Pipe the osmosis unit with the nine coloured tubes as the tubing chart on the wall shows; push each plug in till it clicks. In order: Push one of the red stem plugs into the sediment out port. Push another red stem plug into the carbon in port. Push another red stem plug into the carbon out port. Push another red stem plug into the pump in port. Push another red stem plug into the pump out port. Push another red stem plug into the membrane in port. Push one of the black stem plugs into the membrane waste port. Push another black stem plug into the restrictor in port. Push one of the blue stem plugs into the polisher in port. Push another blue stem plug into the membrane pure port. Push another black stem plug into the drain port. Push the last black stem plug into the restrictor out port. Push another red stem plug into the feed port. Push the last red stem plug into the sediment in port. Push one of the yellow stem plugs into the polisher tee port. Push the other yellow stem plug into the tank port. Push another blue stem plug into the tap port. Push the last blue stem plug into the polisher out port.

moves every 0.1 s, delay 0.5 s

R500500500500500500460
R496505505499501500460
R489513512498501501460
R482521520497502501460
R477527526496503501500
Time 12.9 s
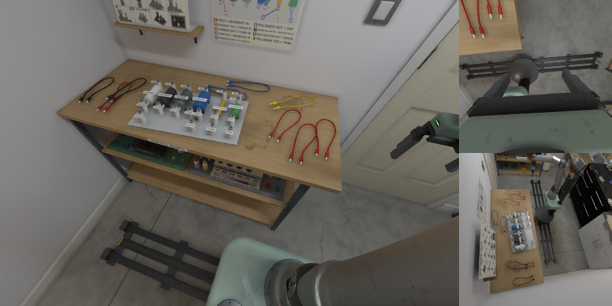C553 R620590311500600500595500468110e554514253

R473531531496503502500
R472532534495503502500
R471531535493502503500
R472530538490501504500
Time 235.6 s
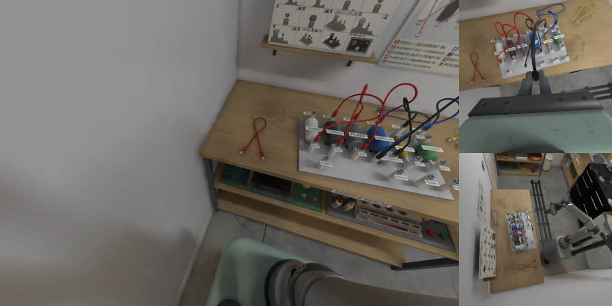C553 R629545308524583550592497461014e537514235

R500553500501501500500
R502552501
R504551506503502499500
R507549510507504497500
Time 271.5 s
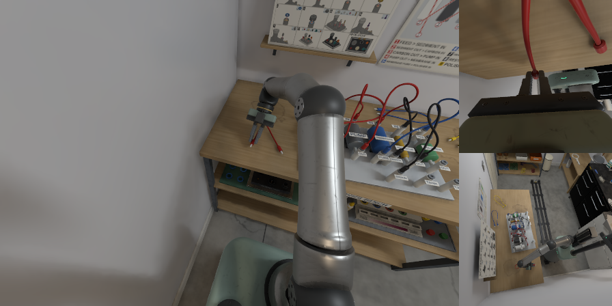C553 R526644372468569435590500456014e551564329

R500501500500500500516
hold
hold
hold
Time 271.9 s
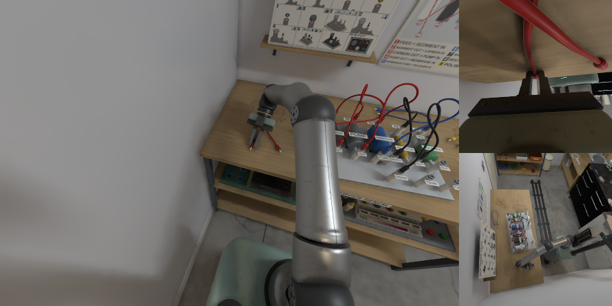C553 R526649372466565432590500456014e551570332

R501499501
R505492509
R509484517501499499500
R510485514505495498500
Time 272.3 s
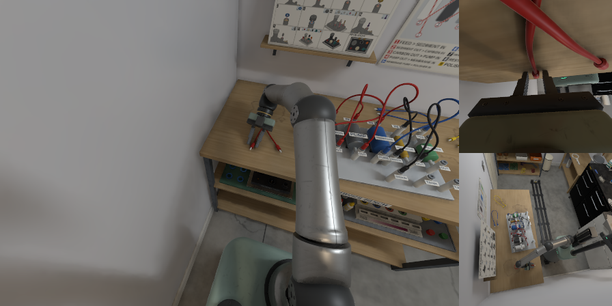C553 R526649372466565432590501456030e552570332

R508491506510491496500
R508501492513485495500
R510509481514479495500
R519503481510475497500
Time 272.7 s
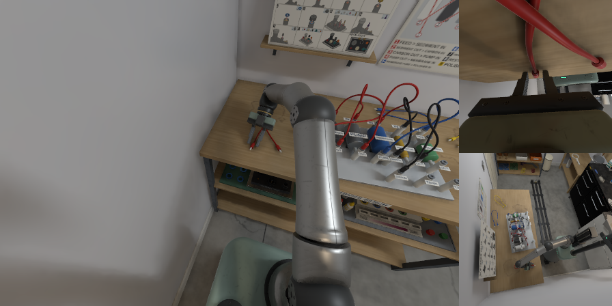C553 R527648374466566432590500456030e552571332

R528493490504473499500
R531484504500473500500
R528478515497474500500
R525484518495478499500
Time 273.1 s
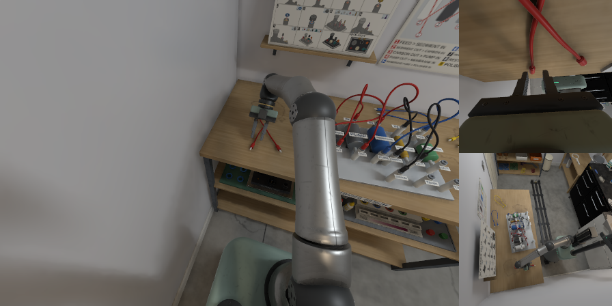C553 R531645376479575438595501469030e549566329

R521493515495483498500
R515503504497489498500
R508510495
R504508494500499500500
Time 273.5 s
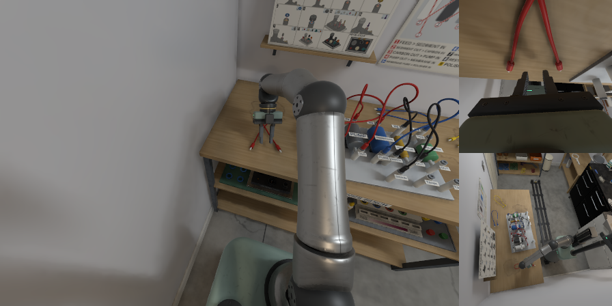C553 R542642372504581442600500508030e548557325

hold
hold
hold
R502507495
